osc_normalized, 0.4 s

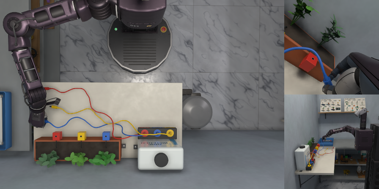R 544 -446 139, 19 -11 -98, 96 -20 21, 3, tips 13 29 104, 13 50 105, 6 37 53, -9 34 48, -18 34 43. Base. Camera 397 -21 1207, 2 2 -100, 0 100 2

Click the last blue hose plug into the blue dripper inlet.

[0.050, 0.381, 0.100, 0.369, -0.131, -0.183, 1.00, 0.000, 0.000, 0.000, 0.000, 0.000, 0.000, 0.000, 0.000, 0.000, 0.000, 0.000, 0.000, 0.000, 0.000, 0.000, 0.000, 0.000, 0.000]
